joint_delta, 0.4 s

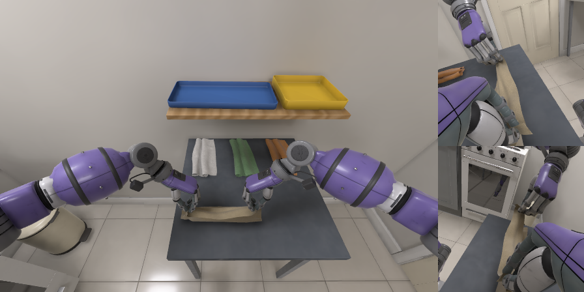R joints 60 46 -61 95 94 -69 -43, 376 -117 118, -29 0 -96, 11 99 -3, 0, tips 15 44 122, 21 56 125, 5 54 124, -13 51 122. L joints 64 45 -69 94 96 -65 -42, 376 102 109, -30 0 -95, -12 99 4, 0, tips 16 -44 122, 20 -57 125, 4 -53 124, -13 -51 122. Torso joints 496. Base. Head 0 45. Camera 131 0 632, 71 0 -70, 0 -100 0

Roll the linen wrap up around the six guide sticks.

R523459501425488491502501t501508497i499492497m500498499r500501500 L517464506423495492500500t501490496i500509497m500501499r500500500 B500500500
